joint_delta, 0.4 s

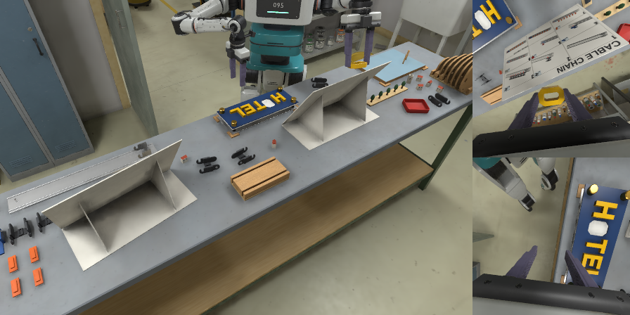R joints 81 40 -74 113 87 -102 121, 409 -150 113, 1 0 -100, 76 65 1, 72. L joints 132 42 -113 79 -79 90 54, 572 322 331, 33 13 -94, -37 93 -1, 63. Torso joints 381. Base. Camera 1714 61 940, -69 -12 -71, -16 99 -1

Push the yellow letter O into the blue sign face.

R501497499495502498499500 L479431515562536490426488 B500500500
